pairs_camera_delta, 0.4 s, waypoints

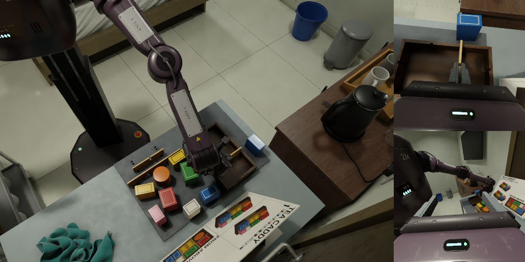R -521 -84 652, 92 -28 26, 36 86 -35, 110. L 119 103 1036, 50 3 86, 61 70 -38, 4. Base. Camera 1015, 2 -49 -87

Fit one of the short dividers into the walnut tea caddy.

R: position x=+0 y=+0 z=+0 rotation rx=+0.1 ry=+0.0 rz=+0.0 | L: position x=+0 y=+6 z=+9 rotation rx=-0.1 ry=-0.1 rz=+0.0 grip=-4 | base forward=+0 left=+0 turn_left=+0.0
